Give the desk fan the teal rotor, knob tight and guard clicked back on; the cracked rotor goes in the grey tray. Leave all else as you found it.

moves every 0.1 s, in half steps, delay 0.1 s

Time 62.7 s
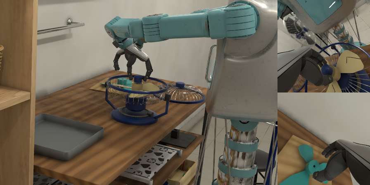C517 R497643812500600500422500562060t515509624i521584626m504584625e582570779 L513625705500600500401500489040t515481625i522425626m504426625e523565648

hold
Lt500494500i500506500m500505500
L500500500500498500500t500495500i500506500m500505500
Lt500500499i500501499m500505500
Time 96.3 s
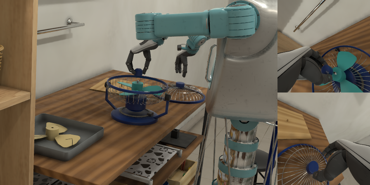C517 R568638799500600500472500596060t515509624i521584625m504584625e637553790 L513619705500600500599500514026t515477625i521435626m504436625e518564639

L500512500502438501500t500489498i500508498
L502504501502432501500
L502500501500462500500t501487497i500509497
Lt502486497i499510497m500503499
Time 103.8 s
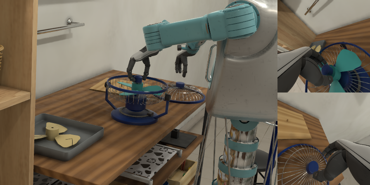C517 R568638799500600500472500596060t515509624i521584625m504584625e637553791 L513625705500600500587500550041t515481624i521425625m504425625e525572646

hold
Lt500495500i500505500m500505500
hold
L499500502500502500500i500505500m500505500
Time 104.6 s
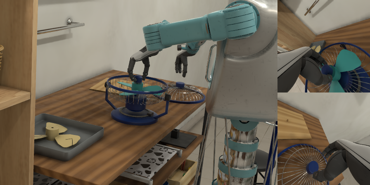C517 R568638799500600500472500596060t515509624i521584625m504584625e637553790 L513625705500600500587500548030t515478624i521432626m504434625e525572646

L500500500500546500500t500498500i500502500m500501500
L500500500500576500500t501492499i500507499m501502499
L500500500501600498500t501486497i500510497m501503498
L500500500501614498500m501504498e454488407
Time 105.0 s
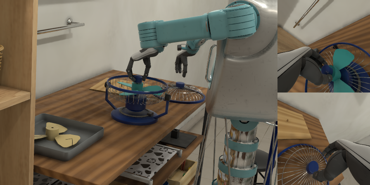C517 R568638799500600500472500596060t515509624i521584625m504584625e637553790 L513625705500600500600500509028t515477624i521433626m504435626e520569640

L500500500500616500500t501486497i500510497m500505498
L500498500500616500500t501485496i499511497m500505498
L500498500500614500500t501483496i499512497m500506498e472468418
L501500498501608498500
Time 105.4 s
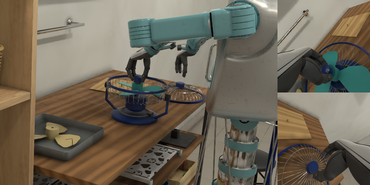C517 R568638799500600500472500596060t515509624i521584625m504584625e637553790 L513625705500600499574500433026t516475624i521434625m504435625e511566621

L501500498499602497500
L499500497499590497500
L499500497501578498500
L498500499501572498500
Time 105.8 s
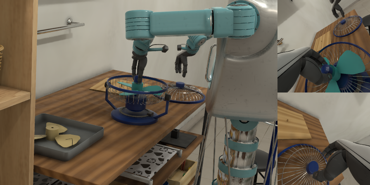C517 R568638799500600500472500596060t515509624i521584625m504584625e637553790 L514625705500600499513499401025t516475624i521433626m504435625e508559612

L496500499498570499500
L498500499498572499500e510540520
L498498499498576499500e517562529
L498500499499584497500
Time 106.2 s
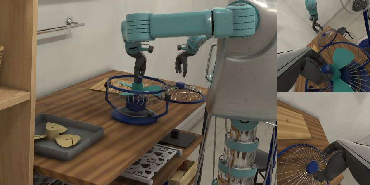C517 R568638799500600500472500596060t515509624i521584625m504584625e637553790 L513625705499600500462499407025t516475624i521433626m504435625e508561614

L498500499499598497500t499485496
L498500499499604497500
L498500499498598499500e541484617
L498500499498588499500
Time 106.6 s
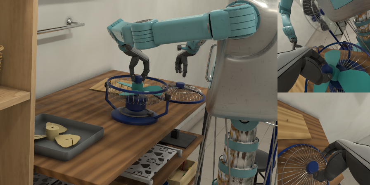C517 R568638799500600500472500596060t515509624i521584625m504584625e637553790 L513625705500600500412500452025t516474624i521433626m504435625e514568629

L498498499498566499500
L499498497498534499500
hold
hold
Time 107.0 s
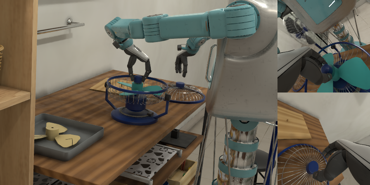C517 R568638799500600500472500596060t515509624i521584625m504584625e637553790 L513625705500600501401500489025t516474624i521433626m504435625e523565647

hold
Lt500489497i499510497m500505498
L498498499498494499500t500496499i500504499m500502499
L498498499500476500500t500501500i500499500m500499500
L498500499500452500500t500501500i500499500m500499500
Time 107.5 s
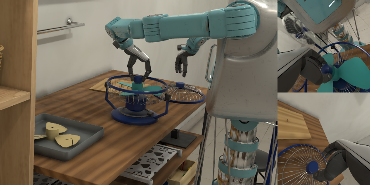C517 R568638799500600500472500596060t515509624i521584625m504584625e637553790 L513625705500600500401500488026t515475624i521433626m504434626e523565647

L498500499498422499500t500502500i500498500m500498500e450510397
L500498500498400499500t500503500i500498500m500498500
L501498498501394498500t500506500i500495499m500493499
L501500498503398499500t500504500i499495499m500492499e469480402
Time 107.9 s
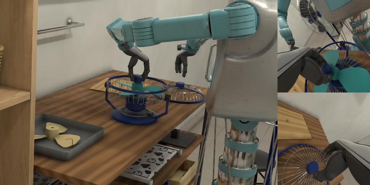C517 R568638799500600500472500596060t515509624i521584625m504584625e637553790 L513625705498600499424498435032t515477624i522428626m504431626e512567623

L500500500501404498500m500495499
L502498501501416498500i500499500m501498500e484450456
L504500501503424499500i500501500e490464473
L504500499503426499500m500501500e497500478
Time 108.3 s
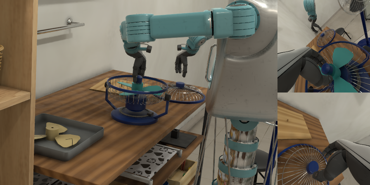C517 R568638799500600500472500596060t515509624i521584625m504584625e637553790 L513625705499600499472498404041t515480624i521424625m504425625e508560614

L503500499501422498500m500501500e507548481
L499500502501416498500e515576493
L495500502502404501500
L497500501501392503500
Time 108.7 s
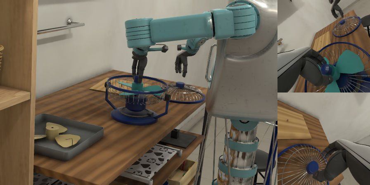C517 R568638799500600500472500596060t515509624i521584625m504584625e637553790 L514625705500600499526499403040t515481624i521425625m504426625e509567611

L499498502501384503500
L499498502500382500500e529528585
L499500502500382500500
L500500500499384502500e541506600
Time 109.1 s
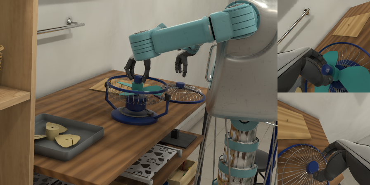C517 R568638799500600500472500596060t515509624i521584625m504584625e637553791 L513625705501600500587499451040t515481624i521425625m504426625e514576622

L503502499497384501500e540480601
L500500500497384501500e540462601
L500498500497412501500e533468575
L502498501497458501500
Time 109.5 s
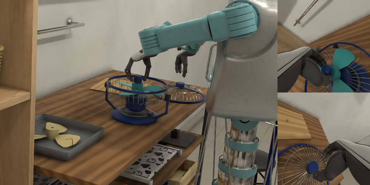C517 R568638799500600500472500596060t515509624i521584625m504584625e637553790 L513625705501600501595499532040t515481624i521425625m504426625e523573642

hold
hold
L500500500500500500500
hold
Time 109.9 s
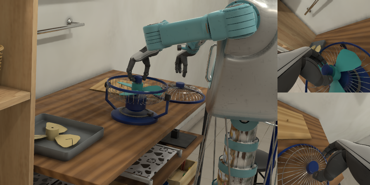C517 R568638799500600500472500596060t515509624i521584625m504584625e637553790 L513625705500600500587500549040t515481624i521425625m504426625e525572646

Lt500497500i500502500m500503500
Lt500496500i500504500m500504500
Lt500496500m500504500
L500500500500502500500t500497500i500504500m500504500
Lt500497500i500504500m500504500
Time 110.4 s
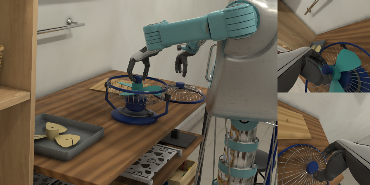C517 R568638799500600500472500596060t515509624i521584625m504584625e637553790 L514625705500600500587500549033t515477624i521429625m504430625e525572646

L498500499t500500501m500504500
L498500499500506500500t500502500i500501500m500504500
L500500500500526500500i500499500m500504500
L500500500500550500500t500498499i500499500m500499500
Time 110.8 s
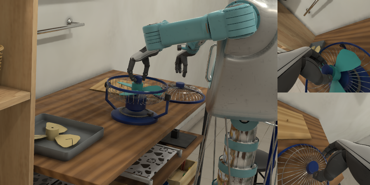C517 R568638799500600500472500596060t515509624i521584625m504584625e637553790 L513625705500600500589500545031t515478625i521431625m504434625e525571646

L500500500500578500500t500491498i500504499m500501499e457478442
L499500502500602500500t501486498i500508499m500503499
L498500499501614498500t501483497i500510498m500506498e454488407
L498500499501616498500t501483496i500510498
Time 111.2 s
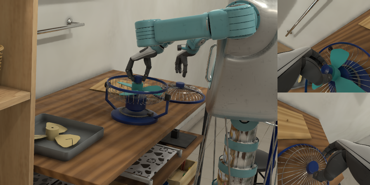C517 R568638799500600500472500596060t515509624i521584625m504584625e637553790 L514625705500600499599500487027t516475624i521432625m504434625e517568635

L498500499500616500500t500482495i499510497m500506498
L498500499500614500500e473468420
L498500499501608498500
L499500497501600498500
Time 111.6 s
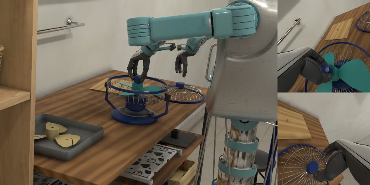C517 R568638799500600500472500596060t515509624i521584625m504584625e637553791 L514625705500600499558499418026t516474624i521432625m504434625e510564617

L498500499501590498500
L496500499501578498500
L496500501501572498500
L496500501500570500500
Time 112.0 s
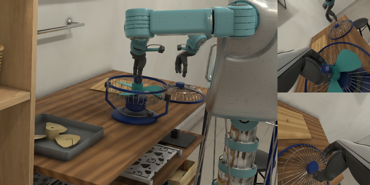C517 R568638799500600500472500596060t515509624i521584625m504584625e637553791 L514625705500600499499499400026t516474624i521432625m504434625e508558612

L497500501500574500500e510544520
L497500501500576500500e516562531
L497500501499584497500
L497500501499598497500t499484496i500512497
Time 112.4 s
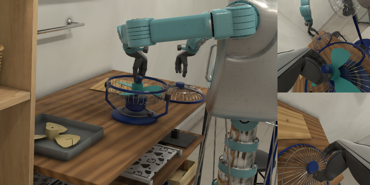C517 R568638799500600500472500596060t515509624i521584625m504584625e637553790 L513625705499600500448499414026t516474624i521432625m504434625e510565616

L497500501499604497500
L500500500500596500500
L500500500500586500500
L500498500498564499500
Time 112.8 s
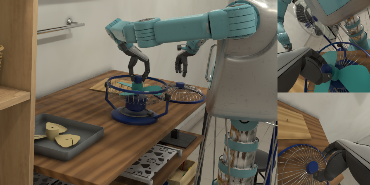C517 R568638799500600500472500596060t515509624i521584625m504584625e637553790 L513625705500600501405500467026t516473624i521432625m504434625e517567635

L500498500498534499500
hold
hold
hold
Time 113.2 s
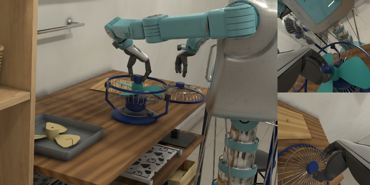C517 R568638799500600500472500596060t515509624i521584625m504584625e637553791 L513625705500600501401500489026t515474624i521432625m504434625e524565648

Lt499489497i499509498m501505498
L500498500500494500500t500496499i500503499m500502499
L500500500500476500500t500501500i500499500m500499500e475500463
L500500500500452500500t500501500i500499500m500499500
L500500500500424500500t500502500i500498500m500498500
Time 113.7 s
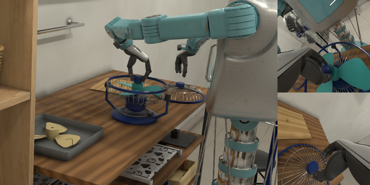C517 R568638799500600500472500596060t515509624i521584625m504584625e637553790 L513625705500600500402500482028t515475624i521431625m504433625e522565645

L500500500500402500500t500502500i500498500m500498500e449510380
L501498498501394498500t500505500i500495500m500494500
L501498498503396499500i500495500
L500500500503404499500e479472429
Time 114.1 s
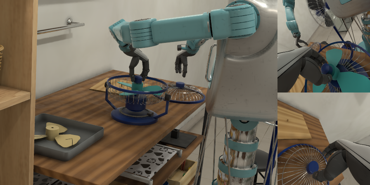C517 R568638799500600500472500596060t515509624i521584625m504584625e637553791 L513625705499600499431498428034t515477624i521427625m504430626e512566623

L502500501503416499500i499500500
L502500501501422498500i500501500e491476471
L504500499501422498500e500516477
L502500501501416498500i500501500e512560485
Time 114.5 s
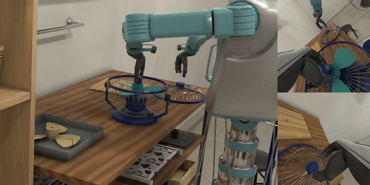C517 R568638799500600500472500596060t515509624i521584625m504584625e637553790 L513625705499600499486499401040t515480624i521425625m504426626e508561612

L497500501502410501500
L496500501501398503500
L497498501501390503500
L499498502502384501500
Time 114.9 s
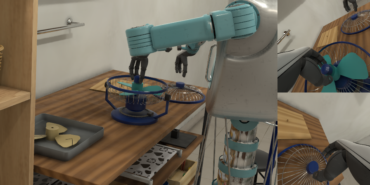C517 R568638799500600500472500596060t515509624i521584625m504584625e637553790 L513626705500600499548499412039t515480624i521426625m504426626e511571612

L499498502500382500500e532526590
L499500502497382501500
L500500500497382501500e541498604
L503502499497384501500e538470603
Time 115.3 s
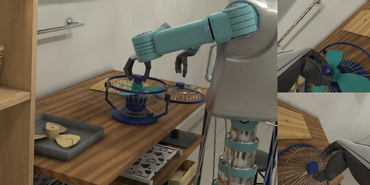C517 R568638799500600500472500596060t515509624i521584625m504584625e637553790 L513625705501600501597499476039t515480624i521426625m504426626e517578628

L501500498497388501500e537458594
L500498500497426501500
L502498501499470502500
L501500498500494500500
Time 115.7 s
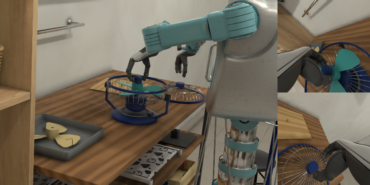C517 R568638799500600500472500596060t515509624i521584625m504584625e637553791 L513625705500600500588500548039t515480624i521426625m504426626e525573646

hold
hold
Lt500496500i500505500m500506500
hold
